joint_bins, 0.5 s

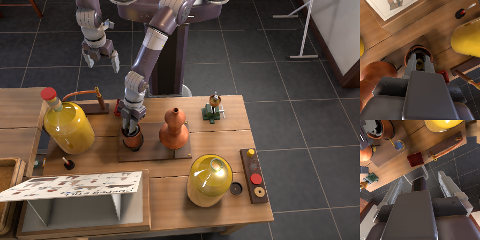R joints 17 14 30 118 0 18 0, 337 -277 1058, 0 0 -100, -30 -95 0, 94. L joints -39 74 18 42 0 27 0, 535 -192 916, 26 -21 -94, -63 -78 0, 22. Torso joints 861. Base. Camera 1039 -84 1813, -50 9 -86, 9 99 6

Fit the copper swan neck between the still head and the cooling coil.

130 129 129 127 128 127 129 255 128 124 129 130 128 129 128 98 128 128 128 128
